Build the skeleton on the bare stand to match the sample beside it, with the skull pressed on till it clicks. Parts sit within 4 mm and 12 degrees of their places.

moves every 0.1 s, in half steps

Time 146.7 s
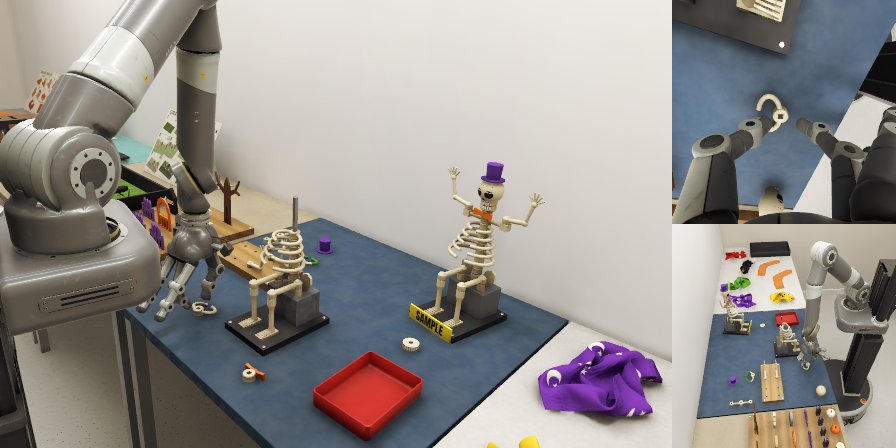C522 R431647502498600495447495415032t500471675i530625657m500527678r470622659e441482481

R500534500
R500526500
R501518498
hold
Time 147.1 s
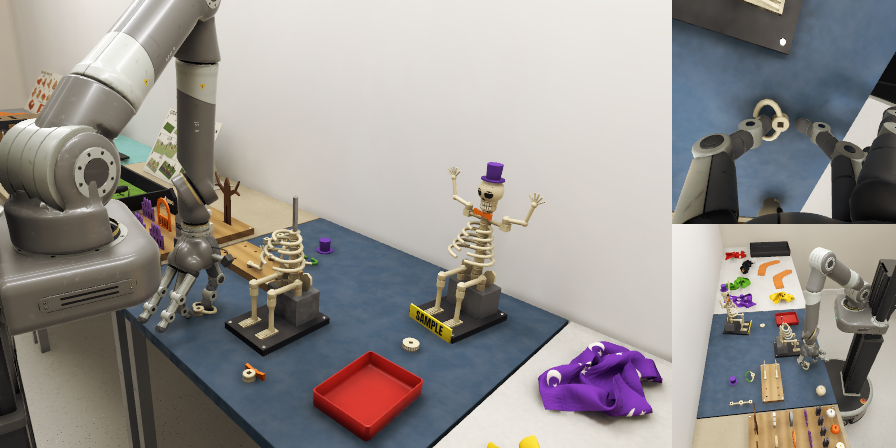C522 R431653501498600495447495416032t500471675i530625657m500527678r470622659e439486487

R500502500
Rt500500501
hold
Rt500498501m500496500r500503497
Rt500499500m500493500
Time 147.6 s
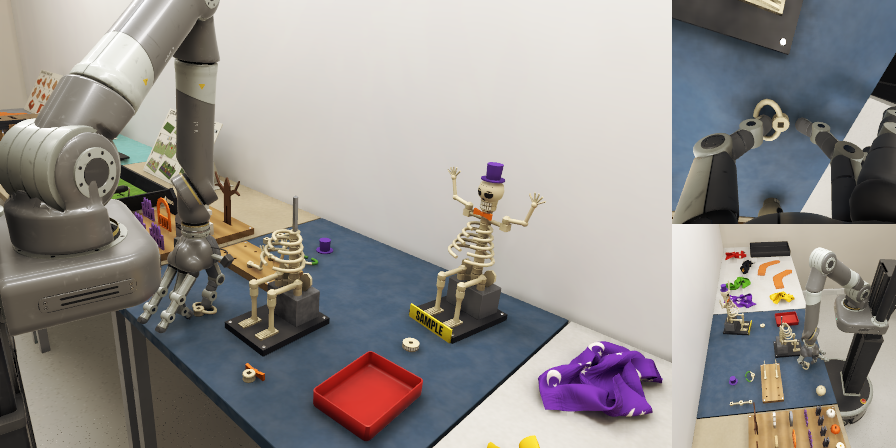C522 R431653501498600496447495415030t500472676i530625657m500525678r470622660e438486487

Rt500504499i500498501m500494498r500502498
Rt500509497i500495504m500488495r500499501
Rt500514495i500493506m500483492r500495504
Rt500513495i500492506m500484493r500493506
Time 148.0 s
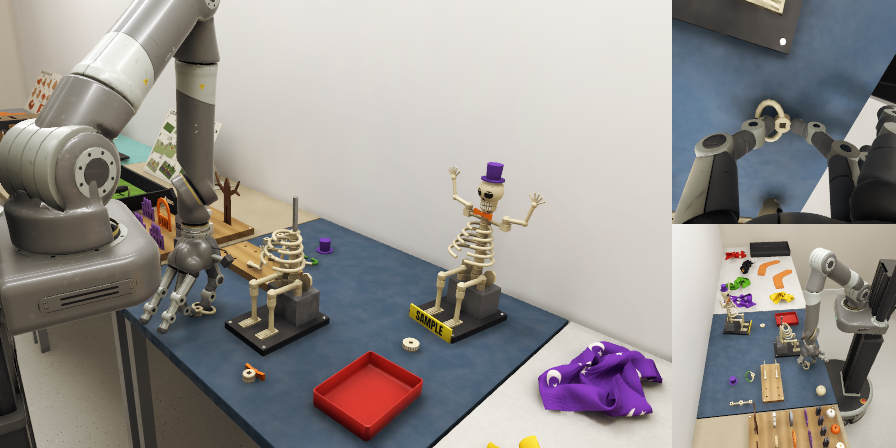C522 R431653501498600495447495415019t500476674i530620661m500518676r470619662e438487487

R502496501t500513496i500492506m500483494r500492506
R506476501500508500500i500492506r500492506
R511452501500518500500i500492505r500493505
R518440501500534500500i500492505m500481493
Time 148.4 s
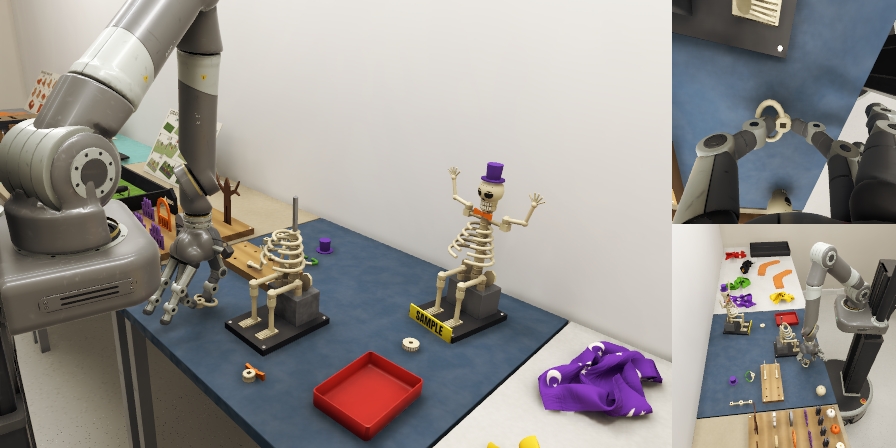C522 R433646502498600496438495421018t500477674i530609669m500519676r470609670e441482482

R526438503499548502500t500513496i500492505r500498501
R527442505499556502500i500492505
R525448504499558502500i500492504r500499501
R521452502500558500500i500494503r500496502
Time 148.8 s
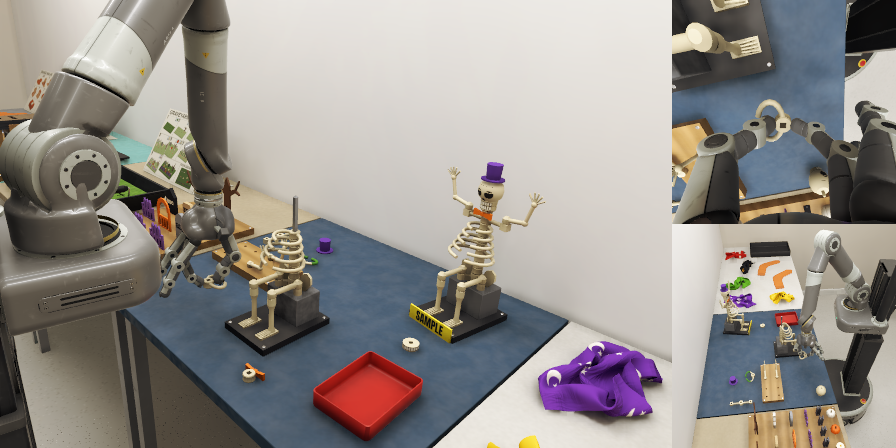C522 R438633503496600497411495455018t500477675i530599674m500518676r470608670e445473469

R523454503500556500500
R523454503499556502500i500496502r500498501
R523452503499556502500r500497502
R523452503500556500500
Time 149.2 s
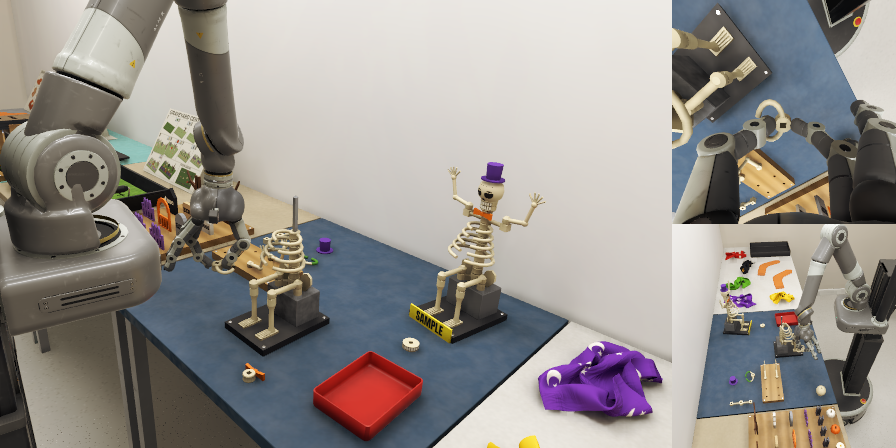C522 R443622503495600500400495497018t500477675i530595676m500518676r470603673e443466459

R523454503500556500500
R526454503499556502500r500500499
R529454502499556502500
R529454502498556499500r500499500
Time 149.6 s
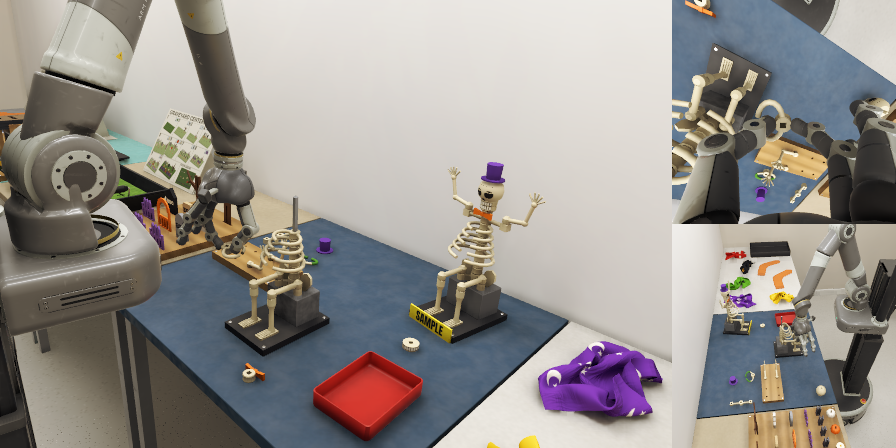C522 R448613504494600502407494535018t500477675i530595677m500518676r470601674e438461450

R529456502498556499500r500495502
R529456502500556500500
R530456500500556500500
R530456500500556500500r500497501
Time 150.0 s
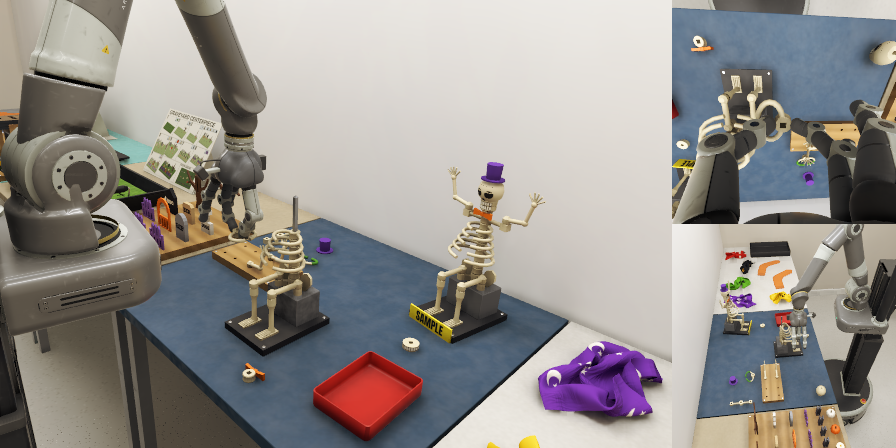C522 R456602504496600504435494576018t500477675i530595677m500518676r470596675e433457444

R531458501499556502500
R534460500497556501500
R534460500498556499500
R532458499500554500500
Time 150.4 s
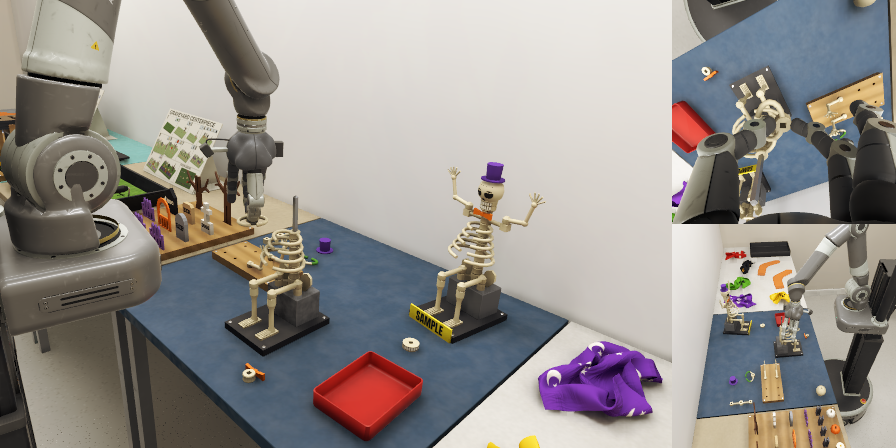C522 R463592504498600505474494596018t500477675i530595677m500518676r470595676e429456439

R533458497500556500500
R538462498500556500500
R537462499500556500500
R535462498497556501500
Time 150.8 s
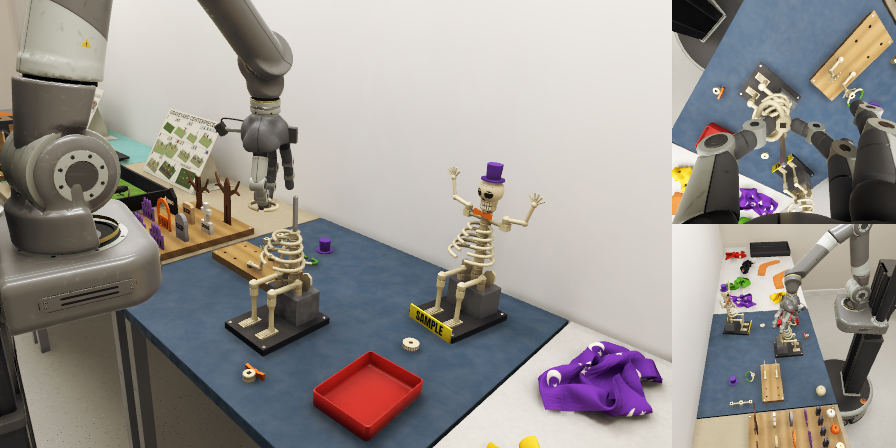C522 R471583503500600506518494598018t500477675i530595677m500518676r470595676e426454435

R535462498497556501500
R539462498500556500500
R542460498500554500500
R550460495500550500500
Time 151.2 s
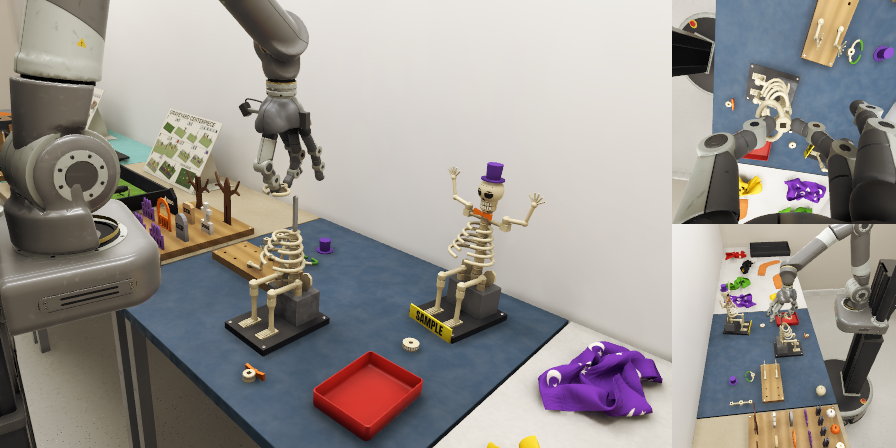C522 R480574503501600505558495582018t500477675i530595677m500518676r470595676e426454434

R554468497500544500500
R537498499498526499500
R513526500498508499500
R500524500
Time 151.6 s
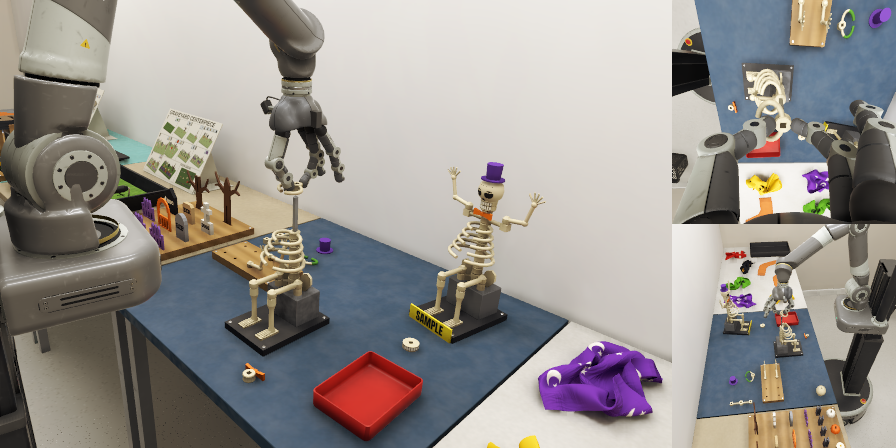C522 R487575502502600504570496571018t500477675i530595677m500518676r470595676e429455436

hold
hold
hold
hold
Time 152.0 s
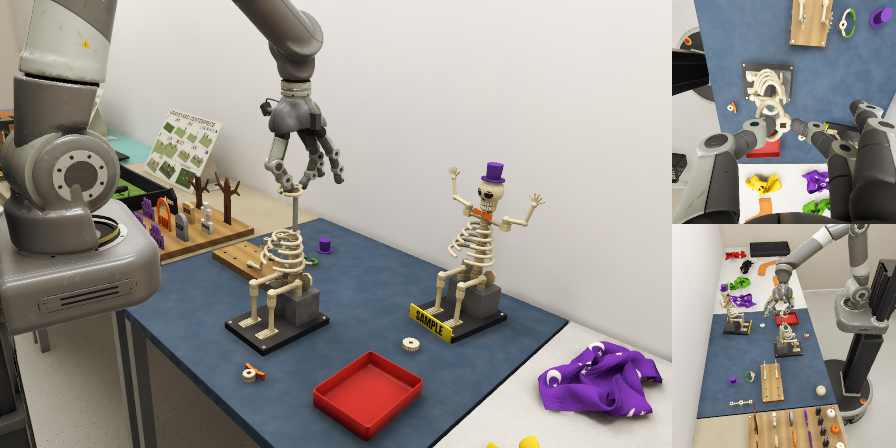C522 R487575502502600504570495571018t500477675i530595677m500518676r470595676e429455436

R500504500
R500508500499498497500
R500510500
R499510502
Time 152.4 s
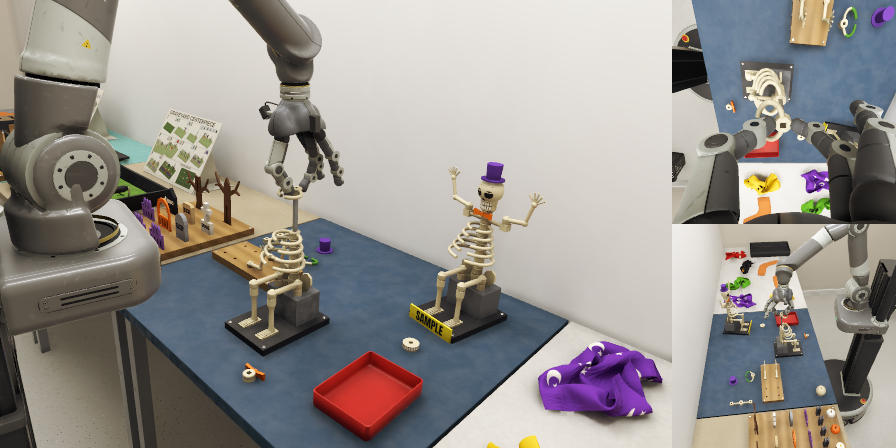C522 R487577502504600504570495572018t500477675i530595677m500518676r470595676e429455437

R500510500
R500510500
R500510500
R500510500
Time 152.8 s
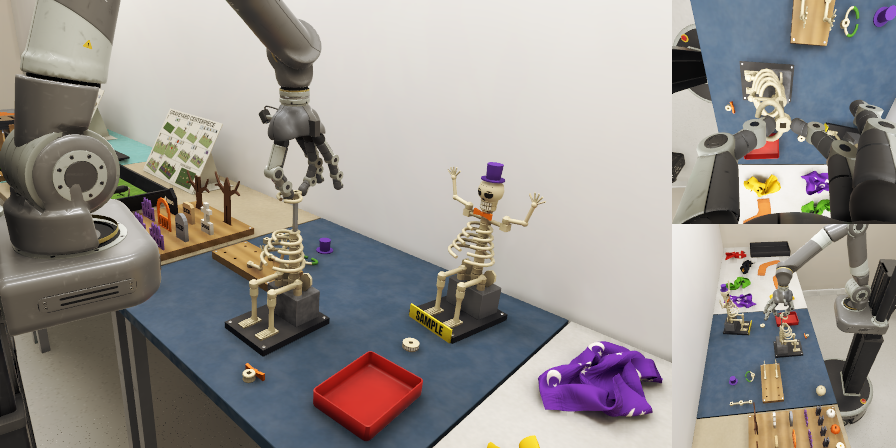C522 R486579502504600504569495572018t500477675i530595677m500518676r470595676e430455438

R500506500
hold
hold
R500518500
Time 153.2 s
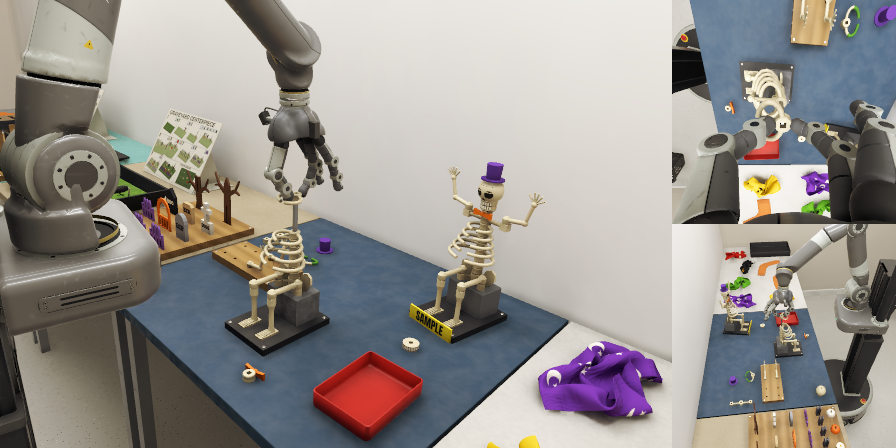C522 R486580502504600504569495572018t500477675i530595677m500518676r470595676e430456438

R500536500
R502546501
R500550500
R500548500
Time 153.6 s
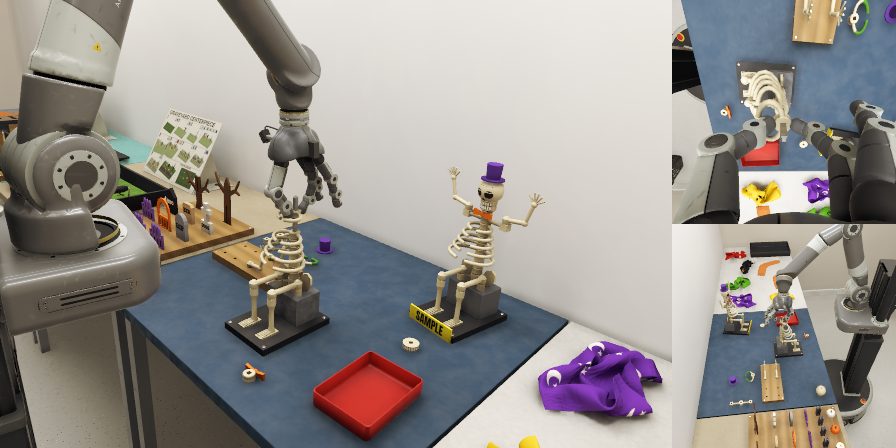C522 R486591502503600504569495572018t500477675i530595677m500518676r470595676e434457442

R500544500
R500534500e509508521
R500522500e503506515
R500510500
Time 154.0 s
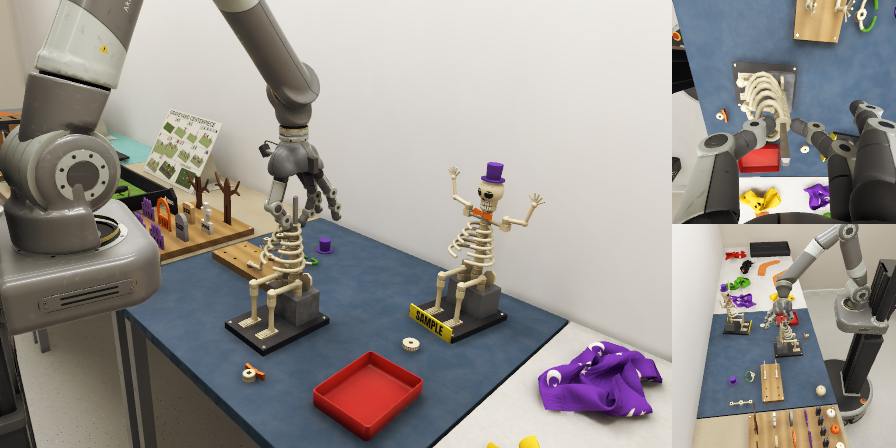C522 R486598503503600504569495572018t500477675i530595677m500518676r470595676e437459447

hold
R501500498
hold
Rt500510497m500486495
Rt500503499m500495498
Rt500499500m500501500
Rt500498500m500502500
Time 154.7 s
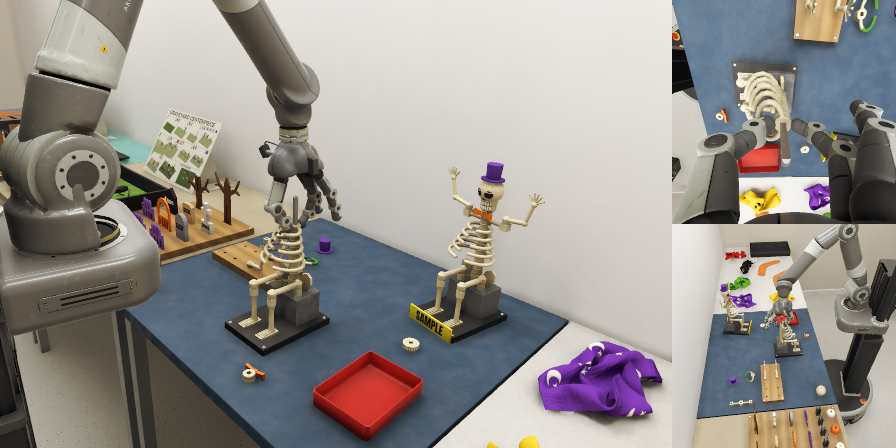C522 R486598502504600504569495572020t500476675i530595677m500519677r470595676e437460447

Rt500497500m500503500
Rt500496500m500504500
Rt500494500i500515492m500506501r500514493
Rt500493501i500522487m500506501r500517491
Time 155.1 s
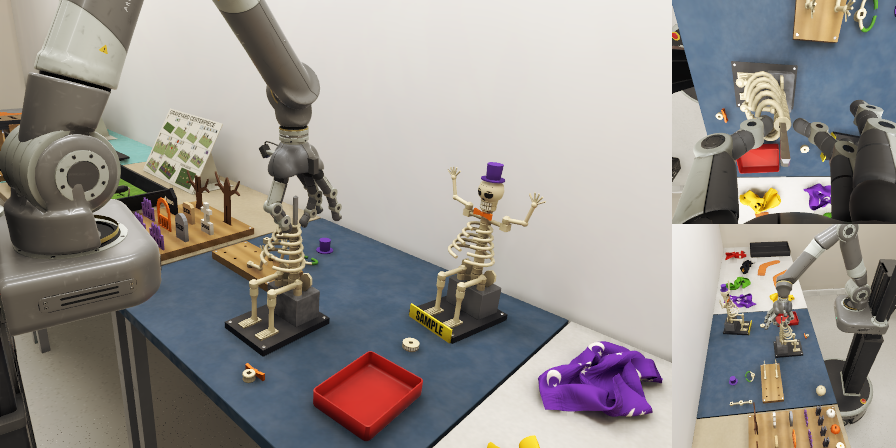C522 R487598502504600504569495572027t500473675i530598675m500524677r470597675e437460447

Rt500492501i500522486r500520488
Rt500492502i500515489m500503501r500517488
Rt500492502i500510492r500513490
Rt500491502
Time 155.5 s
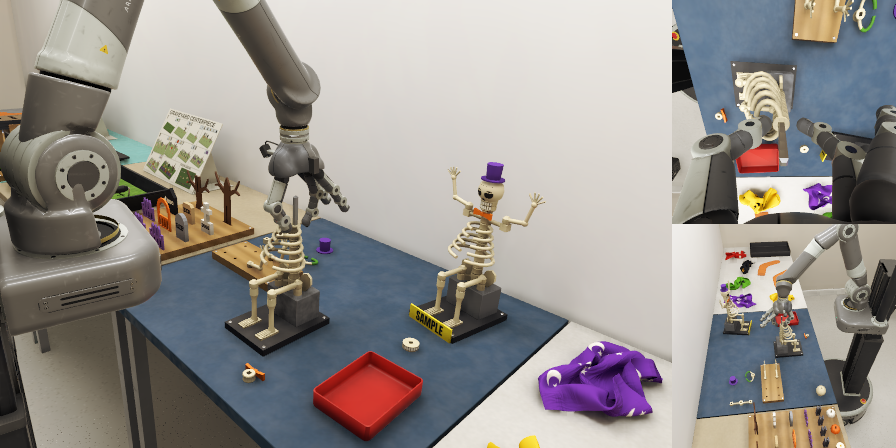C522 R487597503504600504569494572034t500471675i530621660m500528678r470620661e437460447

R496498498r500504497
R489484508t500491502i500502498r500502498
R481472524t500491502r500501499
R475480559501508503500
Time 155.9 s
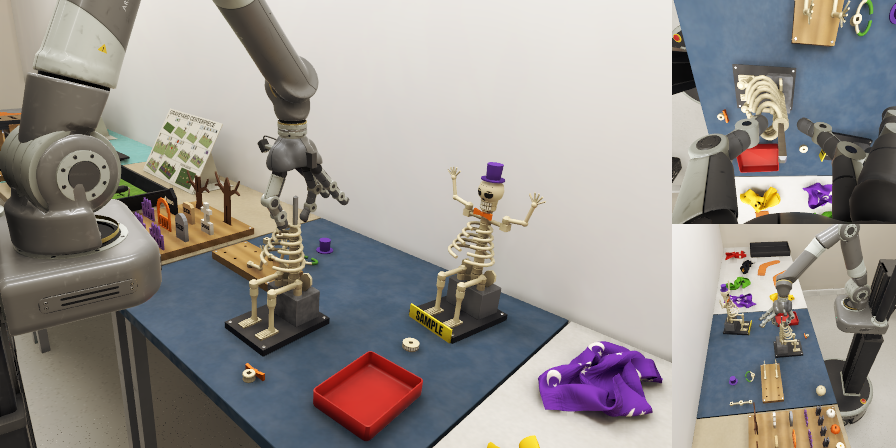C522 R485594505503600504569495572041t500464677i530624657m500528678r470622659e435459446

R476498591504518505500t500502500r500504496
R475520605508528506500t500506499
R477530606511536508500
R480532605513538509500
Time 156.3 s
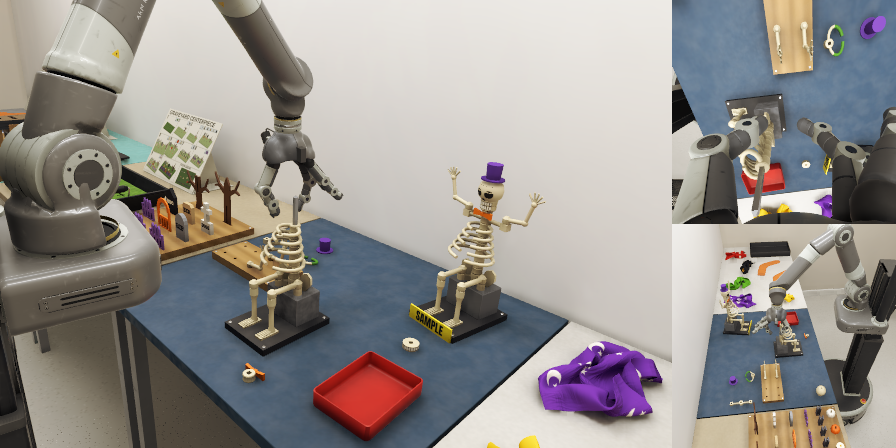C522 R479597527500600508583496556038t500467676i530625657m500528678r470622660e438464458

R482536606514540508500
R480538605515542506500
R478538604516542504500
R480540605517542502500
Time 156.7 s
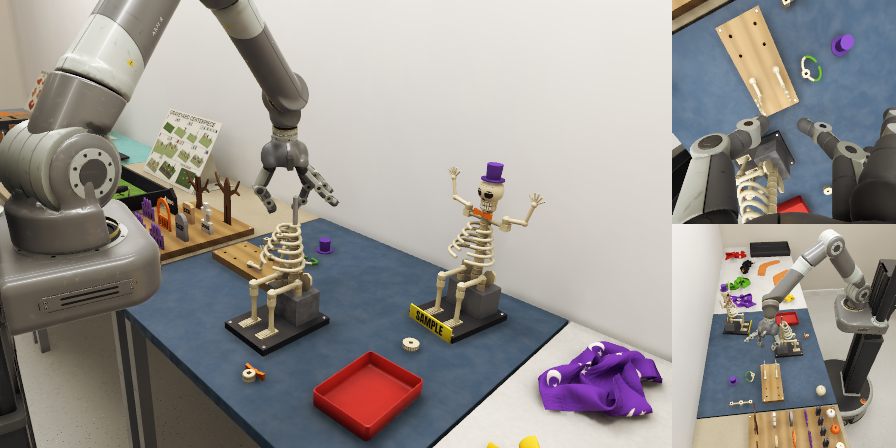C522 R475605551499598518596496527037t500468676i530625657m500528678r470622660e439473472

R483542604518542501500
R481544603518540501500
R481544603519540499500
R481546603518542496500
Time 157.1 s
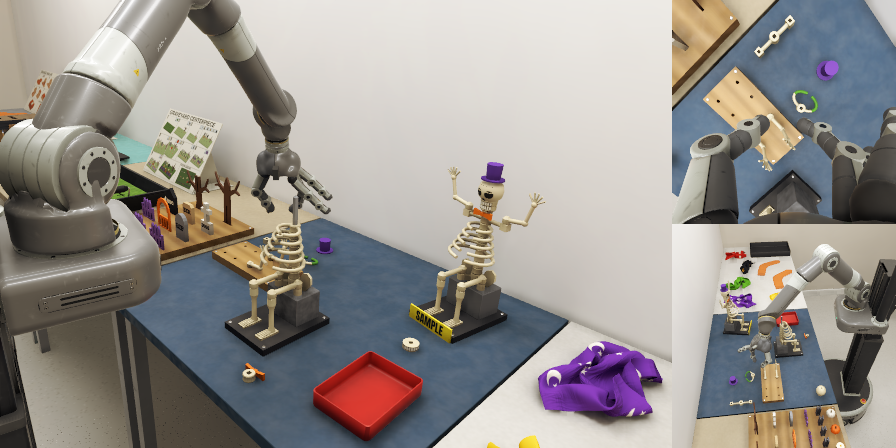C522 R471615574505596528600496495037t500468676i530625657m500528678r470622660e434485487

R482548601518542496500
R484550602516542495500
R485552601517542493500
R483552600515538492500
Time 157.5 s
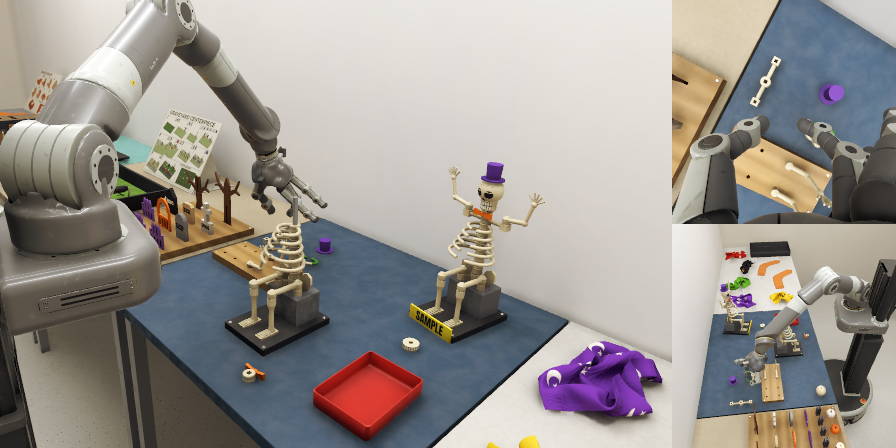C522 R468627597518592534593496463037t500468676i530625657m500528678r470622660e421503503

R484552593514534491500
R488554577511526492500
R491554559507516495500
R497548535506506497500
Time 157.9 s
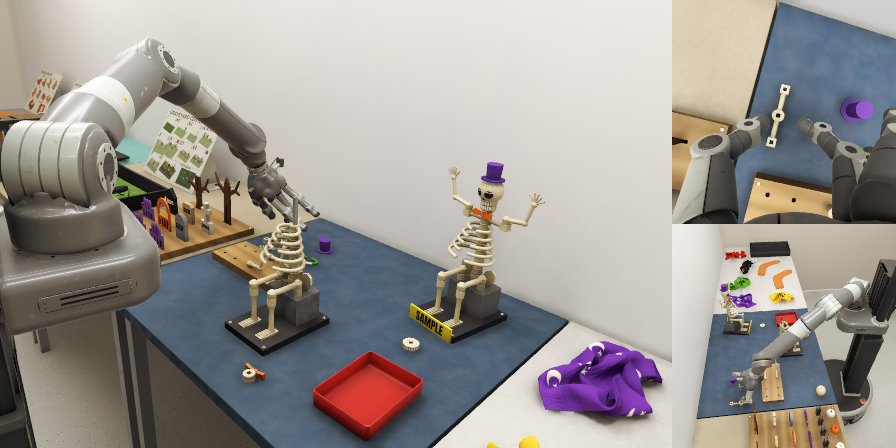C522 R465637613528589535584495445037t500468676i530625657m500528678r470622660e410527512

R501540512
R503522499
R503506499
hold
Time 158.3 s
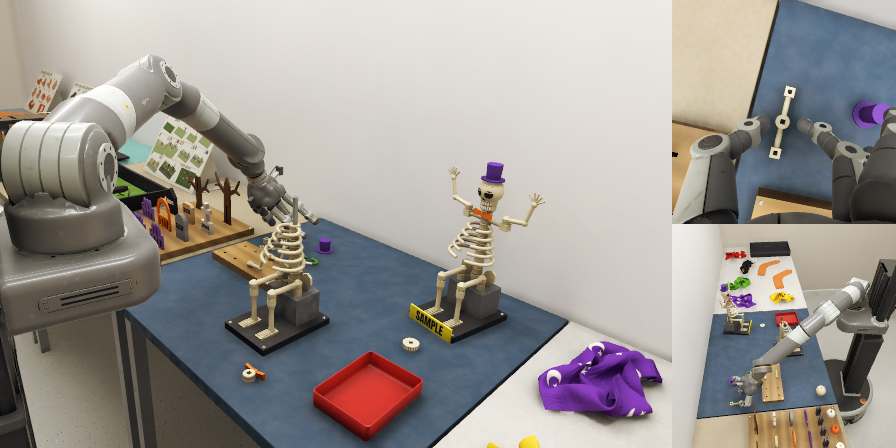C522 R465644616529588537583495444037t500468676i530625657m500528678r470622660e410532513

hold
R500500500
hold
R502506501500502500500
R504518502
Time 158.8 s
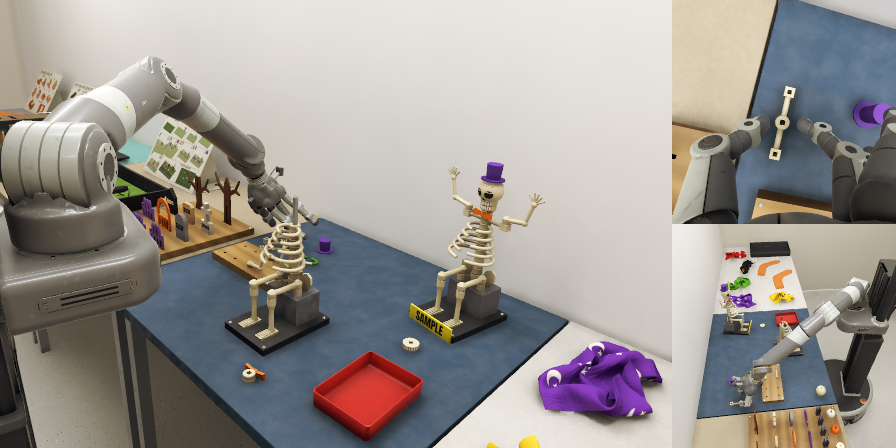C522 R465645616530588536583495444037t500468676i530625657m500528678r470622660e410533513

R504528502
R503530499
R501526498
R500518500501500498500
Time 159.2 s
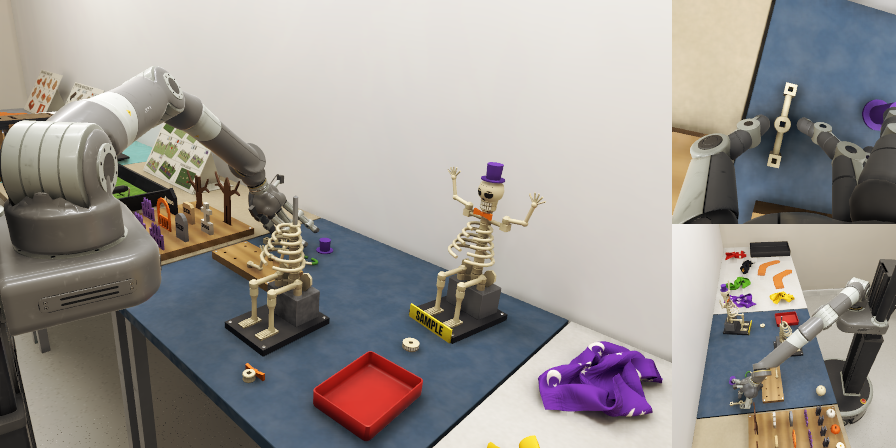C522 R465651616530588536582495444037t500468676i530625657m500528678r470622660e411538514

R500512500
R500506500
hold
hold
Rt500508500m500492500r500503497
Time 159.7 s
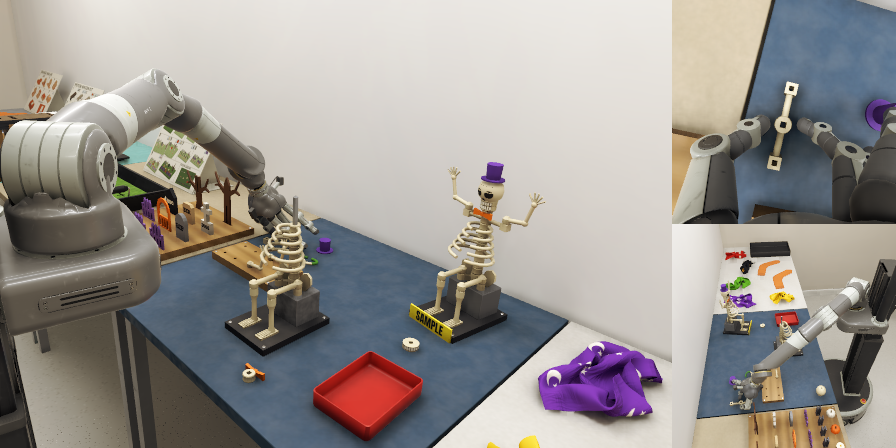C522 R465652617530588537582495444036t500469676i530625657m500528678r470622660e411539514

Rt500512500m500488500
Rt500512500m500489500
Rt500504499i500499501m500494498r500503497
Rt500508497i500494505m500487494r500500499
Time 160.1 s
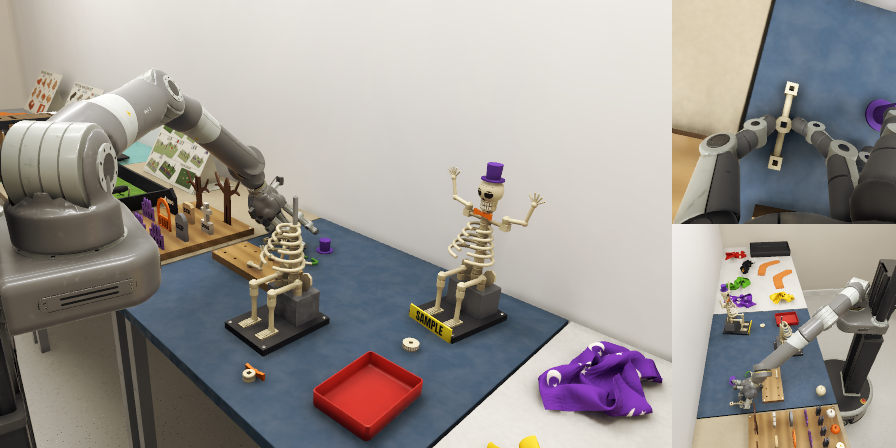C522 R465652617530588537582495444020t500477676i530624657m500520678r470620661e411539514

Rt500513494i500493506m500478490r500496503
R502490496t500515494i500492506m500478490r500494505
R502468492500498500500i500492506m500478491r500495504
R506444480500492500500t500510496i500492506m500484494r500496503
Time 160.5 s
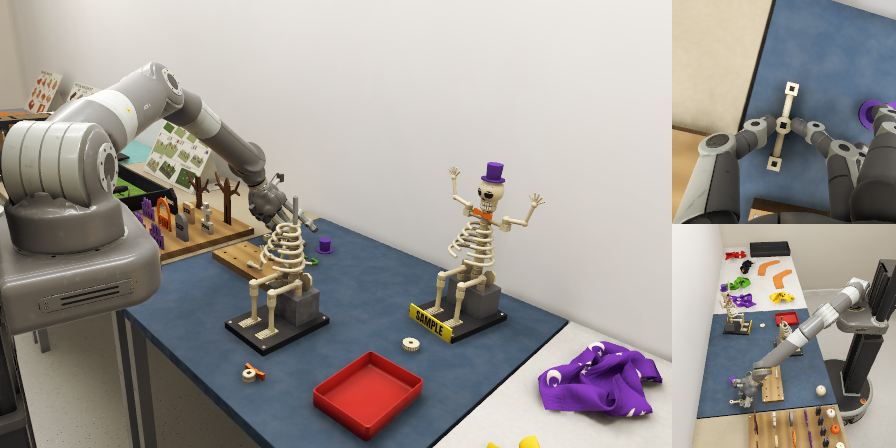C522 R466648615530588537583495445018t500478675i530615665m500519677r470612667e411536514

R512430457500484500500t500506498i500492505m500491497r500496503
R518424441499476502500t500508498i500492505m500488496e530382469
R521424432499470502500t500510497i500492505m500485495e550378457
R519426426497464501500t500512496i500492505m500482493
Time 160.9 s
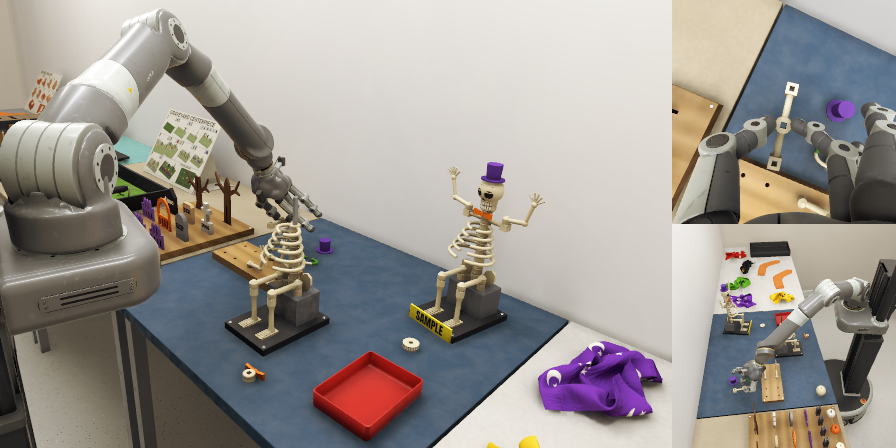C522 R469634604523588542591495459018t500477676i530606670m500519678r470609670e417511507

R520424425497460501500t500513495i500492505m500480492
R523424424499460502500t500515495i500492504m500478491
R523424424499460502500r500499501e593416411
R522428421499460502500e578428410
